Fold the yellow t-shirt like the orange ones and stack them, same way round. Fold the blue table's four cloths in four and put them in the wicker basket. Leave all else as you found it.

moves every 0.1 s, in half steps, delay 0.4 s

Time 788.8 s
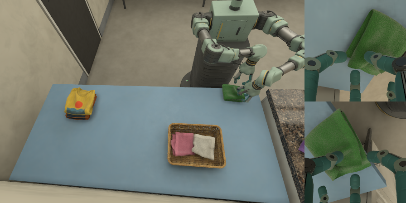C560 R633737419490598484594514531044t500470647i526515646m474515647e570669421 L630736387494599514423486562037t500527647i523487646m478487647e694666414

L487486500499500496500
hold
hold
L501498504500500500500
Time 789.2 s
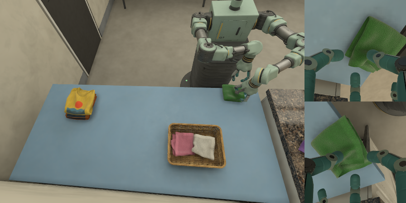C560 R628731420497599484595508532044t500470647i526515646m474515647e560667422 L625730386500599514423491563044t500530647i526485647m474485647e685661414

hold
hold
L499498503
R499498503 L497498503
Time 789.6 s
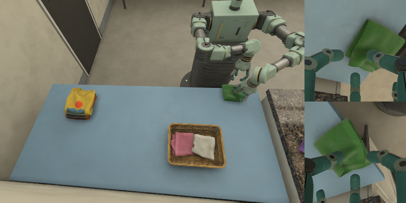C560 R626729421498599485594507532044t500470647i526515646m474515647e558666422 L623729386501599513423493563044t500530647i526485647m474485647e683660414

hold
hold
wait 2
R497496503t500497500i502502500m498502500 L505490502499498498500t500508500i507496500m493496500
R494496502500496500500 L509482501500494496500t500517500i514492500m486492500
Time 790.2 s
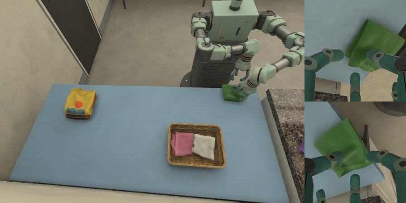C560 R626729421498599485594507532044t500470647i526515646m474515647e558666422 L623729386501599513423492563044t500530647i526485647m474485647e683660414

R493496503502494499500t500498500 L515472501500490494500t500524500i521488500m479488500
R490498502501492497500 L520466501500488494500t500526500i524486500m476486500
R488498502501490497500m499500500 L524460502501488491500t500523500i522488500m478488500
R487500500501490497500 L529458502501486491500
R487498499502488499500 L531454503500484489500t500507499i507496499m493496499
R486500497502488499500 L534452506500482489500
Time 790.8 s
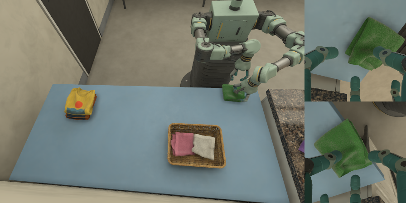C560 R626729421498599485594507534049t500467647i528517646m472516647e558666422 L624727386503599514421494561072t500545647i537478647m463478647e683659414

R483500496502486499500 L540450509500482487500
R481500494502486499500 L542448510501482487500
R481500494502484499500 L545448511501480487500
R478502493504482499500 L547448512501480487500
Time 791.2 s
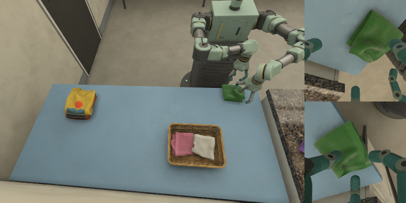C560 R624729420500599486592505539050t500467647i528517646m472516647e555667422 L628721386506599514417497555118t500567647i558467647m442467647e684654416

R477504489503478497500 L550448513501480485500
R473506485505476496500 L554448514501480485500
R471510479504472494500 L555450516505480485500
R467512476504472494500 L558452519511480485500
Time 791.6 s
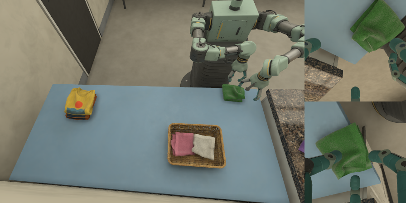C560 R621730419502599487589505546050t500467647i528517646m471516647e551667423 L635714387511598515411503546120t500568646i559466646m441466646e686648418

R469516473504472494500 L560454522515480484500
R468518471505472496500 L561454526515480484500
R470520473507472495500 L563456530516480485500
R474520476505472496500 L566456533516482485500
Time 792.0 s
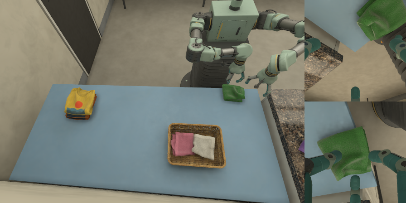C560 R618731417505599490582502557050t500467647i528517646m471516647e545668424 L644706389517597517407510536120t500568646i559466646m441466646e689642421

R478520481504476494500 L566460535516482485500
R481518484502480495500 L565462537514484486500
R484518487503484497500 L563464538514484486500
R488518490501488497500 L562468539514484486500
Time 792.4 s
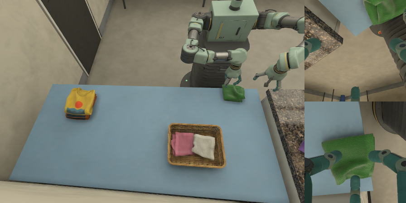C560 R613734413509599494572498569050t500467647i528517646m471516647e538671426 L653699392523594527405515527120t500568646i559466646m441466646e692636425

R491518493 L560470540512484487500
R492518495499494498500 L557474538513486489500
R494516496499494498500 L552476536511488489500
R495514498 L549478533510488492500
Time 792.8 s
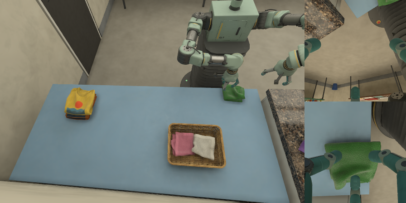C560 R609737409513599497563494577050t500467647i528517646m471516647e534674427 L664693398526589537404520519120t500568646i559466646m441466646e696632429

R497512497500496500500 L543480529508490493500
R497510499500496500500 L536484527508492493500
R498506501 L524490519
hold
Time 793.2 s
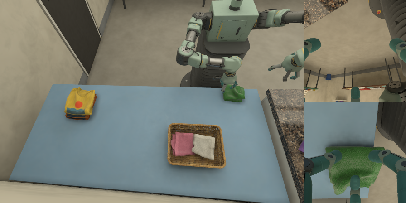C560 R608741408513599498560493580050t500467647i528517646m471516647e533676427 L674688403528584545404525513120t500568646i559466646m441466646e700628433

hold
hold
hold
L497498497499504503500
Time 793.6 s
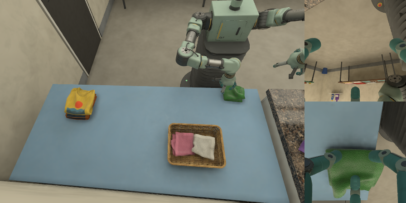C560 R608743407514599499558493581050t500467647i528517646m471516647e532678427 L680686407529581550405529509120t500568646i559466646m441466646e702626436

L494498489496512506500
L489498483493518509500
L485500478492524512500
L483500472490528512500
L482502468490532514500
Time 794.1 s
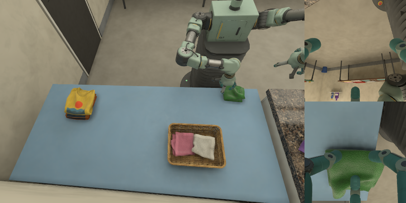C560 R608743407514599499557493582050t500467647i528517646m471516647e532678427 L681686408530581551405529509120t500568646i559466646m441466646e702625436

L480502465489536515500
L479502461487538518500
L478502459485540518500
L477502455486542520500
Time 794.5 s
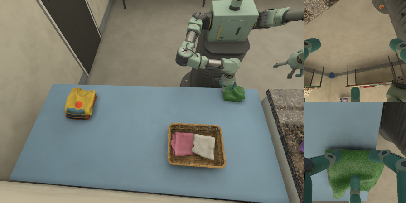C560 R608743408514599499558493582050t500467647i528517646m471516647e532678427 L679686404530584545405525517120t500568646i559466646m441466646e702626435

L477504455486544520500
L476504453486546520500
L474504452488546519500
L474504452489548517500
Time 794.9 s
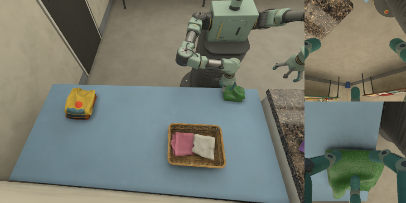C560 R608743407514599499558493582050t500467647i528517646m471516647e532678427 L676687397530590532409517537120t500568646i559466646m441466646e701626434

L474506452490548514500
L474508452492548512500
L474508452492546512500
L474508452492546512500
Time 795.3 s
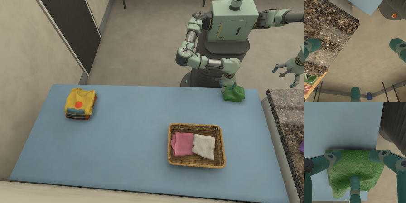C560 R608743407514599499558493582050t500467647i528517646m471516647e532678427 L672688389526595519419511557120t500568646i559466646m441466646e701628433

L474508454492544512500
L477506455492544512500
L478506459493540511500
L479506461493538511500
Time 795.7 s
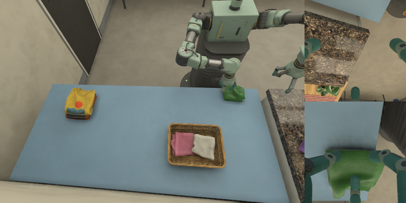C560 R608743407514599499558493582050t500467647i528517646m471516647e532678427 L667690380523597508436509576120t500568646i559466646m441466646e699630431

L480506465495534508500
L482506468495532508500
L486506473494526507500
L488504479496522506500
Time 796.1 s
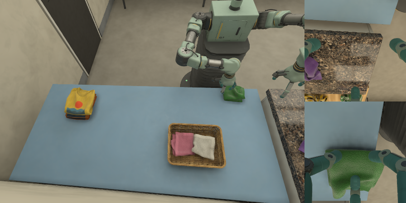C560 R608743407514599499558493582050t500467647i528517646m471516647e532678427 L663691373517599499456508589120t500568646i559466646m441466646e698633428

L493502486497514503500
hold
hold
hold
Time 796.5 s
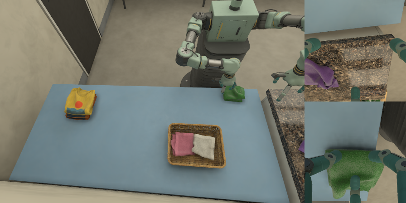C560 R608743407514599499558493582050t500467647i528517646m471516647e532678427 L660692367512599494472509596120t500568646i559466646m441466646e697635426

hold
R500508500
R500520500
R500534500
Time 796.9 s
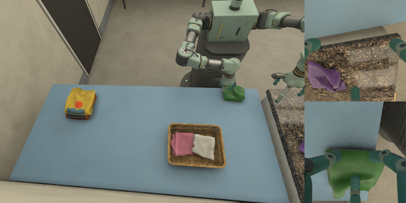C560 R608743407514599499558493582050t500467647i528517646m471516647e532678427 L659693364510599492478510597120t500568646i559466646m441466646e696636426

R501540502
R501540502
R501534502
R501522502
hold
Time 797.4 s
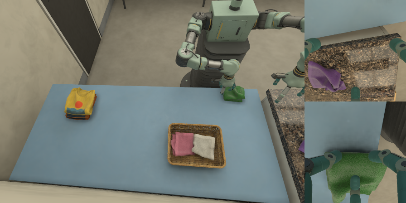C560 R608746407514599499558493581050t500467647i528517646m471516647e532679427 L659693364510599492478510597120t500568646i559466646m441466646e696636426

hold
hold
hold
R498500501
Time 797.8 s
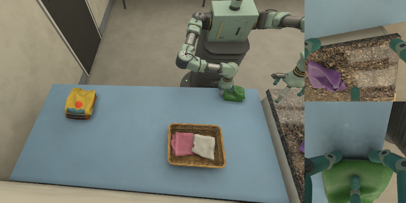C560 R608752407514599499557493582050t500467647i528517646m472516647e533684427 L659693364510599492478510597120t500568646i559466646m441466646e696636426

R498502501
hold
R499502503
R499502503
hold
R501502502
R501502502
